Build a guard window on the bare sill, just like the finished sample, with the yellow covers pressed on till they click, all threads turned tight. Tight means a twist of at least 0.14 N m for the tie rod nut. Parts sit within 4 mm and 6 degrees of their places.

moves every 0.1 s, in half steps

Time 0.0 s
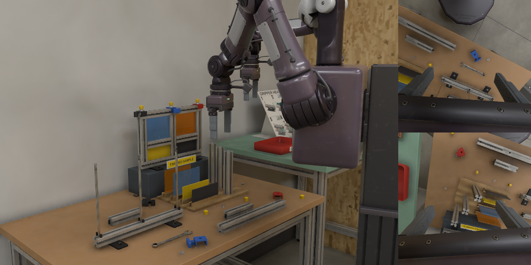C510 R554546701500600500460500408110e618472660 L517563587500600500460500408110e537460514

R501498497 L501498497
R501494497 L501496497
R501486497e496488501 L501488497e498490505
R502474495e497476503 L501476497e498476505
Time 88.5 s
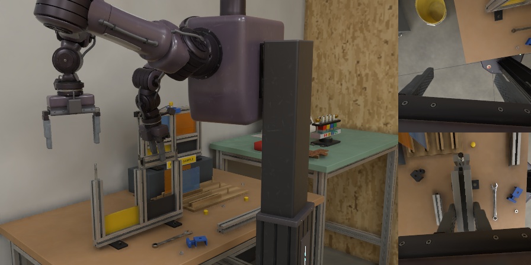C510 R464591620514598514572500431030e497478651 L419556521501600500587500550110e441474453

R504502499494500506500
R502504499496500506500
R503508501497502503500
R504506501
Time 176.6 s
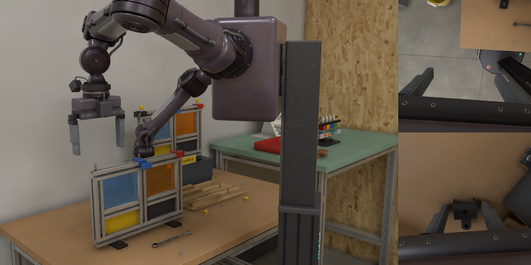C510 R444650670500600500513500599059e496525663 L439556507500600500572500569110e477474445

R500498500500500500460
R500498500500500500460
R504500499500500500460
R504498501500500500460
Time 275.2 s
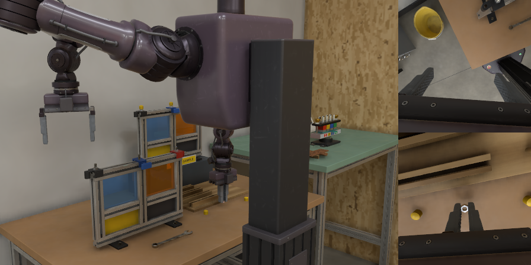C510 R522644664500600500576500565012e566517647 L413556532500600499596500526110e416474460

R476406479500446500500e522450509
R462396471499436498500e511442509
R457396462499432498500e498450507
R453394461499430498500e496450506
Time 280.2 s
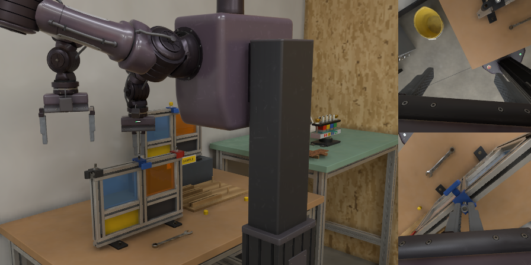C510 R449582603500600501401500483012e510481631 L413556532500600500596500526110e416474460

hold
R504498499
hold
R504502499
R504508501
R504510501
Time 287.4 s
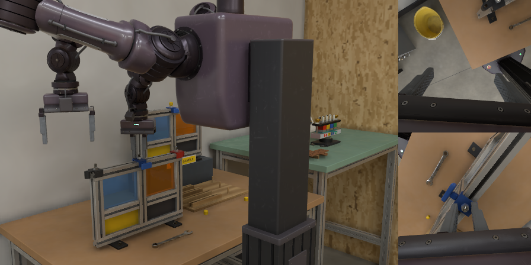C510 R449585603500600501400500506023e507470623 L413556532500600500596500526110e416474460

hold
hold
hold
hold
hold
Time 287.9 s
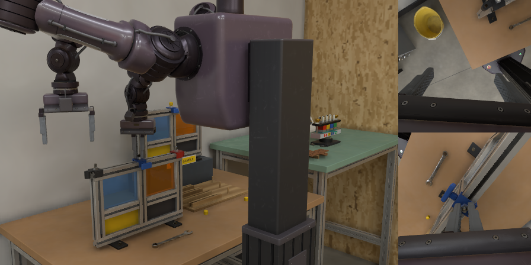C510 R449585603500600501400500506012e507470623 L413556532500600500596500526110e416474460

hold
hold
R504498499500546500500
R504498499500594500500
R504498501498610501500
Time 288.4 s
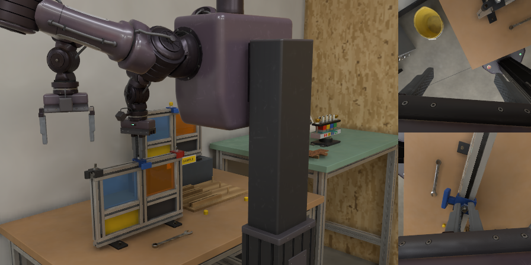C510 R449585603500600501413499550012e507473625 L412556532500600500596500526110e416474460

R504498501498610501500
R504498501500610500500
R504498501500610500500
R504498501500610500500
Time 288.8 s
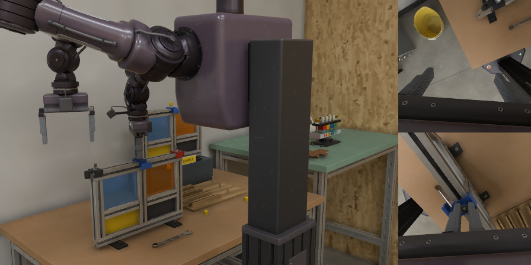C510 R448585603500600501480499598012e509480630 L413556532500600500596500526110e416474460

R504498501500610500500
R504498501500610500500e503528509
R504498501500610500500
R504498501500610500500e499520503
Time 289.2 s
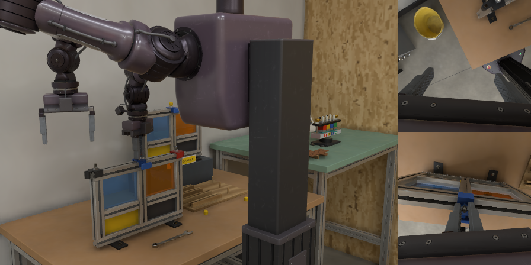C510 R448585603500600500560500580012e511487633 L413556532500600500596500526110e416474460

R504498501500608500500e501506502
R504498501500608500500e497502499
R506498500500610500500e497504499
R506498500500612500500e497500497
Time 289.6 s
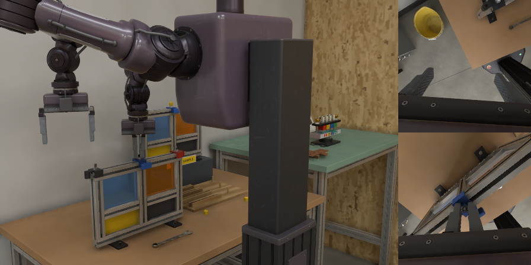C510 R449585603499600500600500508012e511488633 L413556532500600500596500526110e416474460

R506498500500610500500e497500497
R506498500500610500500e497498497
R506498500500610500500e497504499
R506498500500608500500e494502496
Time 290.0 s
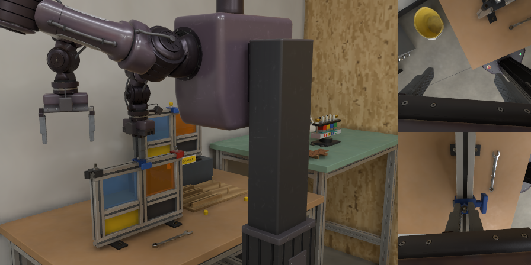C510 R449585603499600501572501430012e512488633 L412556532500600500596500526110e416474460

R506500500500610500500e497504499
R506500500500610500500e497498497
R506500500497610499500e497506499
R506500498499610498500e494500496
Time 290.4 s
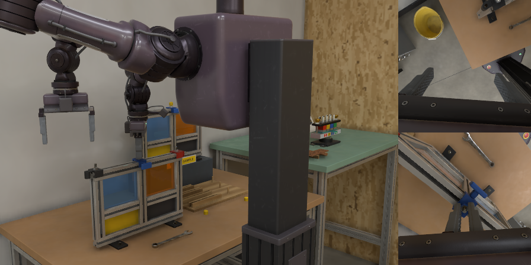C510 R449585603499600501495501400012e512488633 L413556532500600500596500526110e416474460

R504500499500602500511
R504500501500562500500
hold
R504498499500502500500
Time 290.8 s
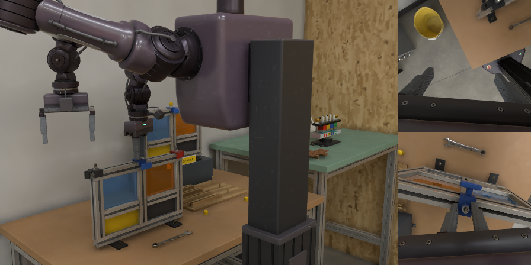C510 R449585603500600501458501409023e512490634 L413556532500600500596500526110e416474460

hold
hold
hold
hold
R504500501498452501500e496486495
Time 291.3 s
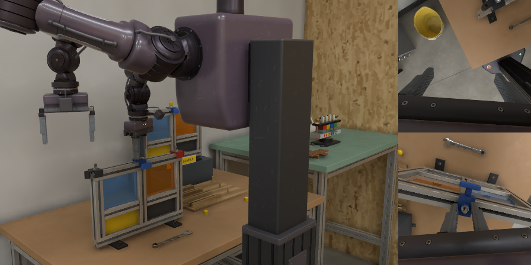C510 R449585603500600501458501409023e511490634 L413556532500600500596500526110e416474460

R504500501498404501500
R503498501500388500500e491468486
R502498499500386500500
R502496499501386502500
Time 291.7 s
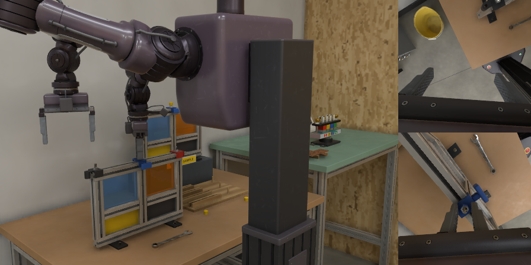C510 R449585603500600500536500407023e510483631 L413556532500600500596500526110e416474460

R503498501501388502500e490470482
R503498503500388500500
R503498501500386500500e488468477
R504500499500386500500
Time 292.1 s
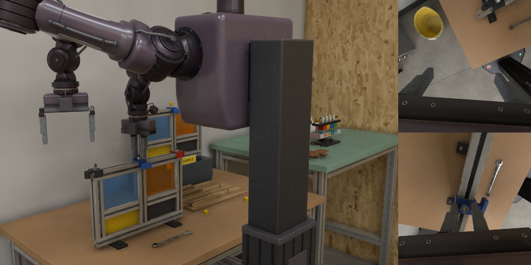C510 R449585603500600500595500468023e509476628 L413556532500600500596500526110e416474460

R502498499500388500500
R502498499501388502500
R502498499501386502500e494490489
R504498501500388500500e497500497
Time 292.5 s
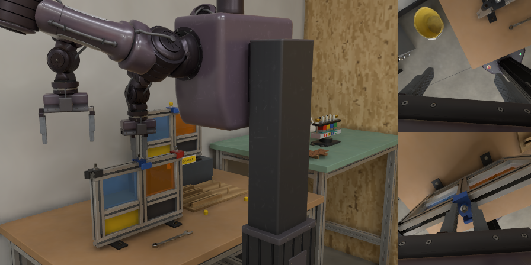C510 R449585603500600501585500552023e507471624 L413556532500600500596500526110e416474460

R504498501500388500500e497504499
R502498499500386500500e497502497
R502500499500386500500e494498494
R502500499500388500500e494500496
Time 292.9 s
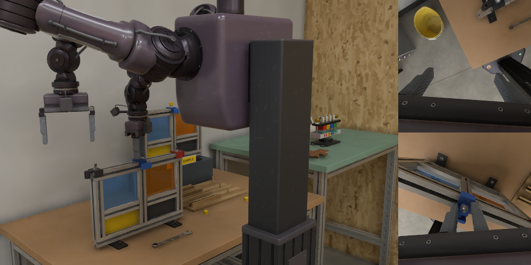C510 R449585603500600501515499599023e507470623 L413556532500600500596500526110e416474460

R504498499500388500500e498506501
R504498499498386501500e498506501
R504498499498386501500e497500497
R504498499500386500500e497500497
